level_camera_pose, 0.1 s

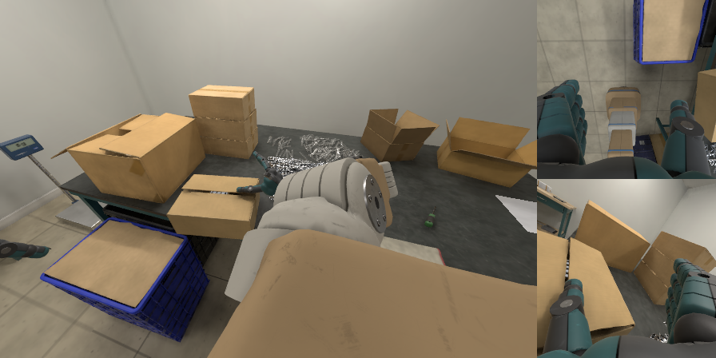R -86 553 712, -81 4 59, 50 -50 71, 156, tips 0 -97 180, 43 93 184, 14 93 184, -14 93 184, -43 93 184. L -582 405 130, 0 100 0, 28 0 96, 156, tips 0 97 180, 43 -93 183, 14 -93 183, -14 -93 183, -43 -93 183. Camera 790, 0 64 77, 100 0 0
R479638428419504559550450571156t500500500i500500500m500500500r500500500l500500500 L354601283500600500528500596156t500500500i500500500m500500500r500500500l500500500

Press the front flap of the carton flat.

R478643425419505558548449571156t500501501
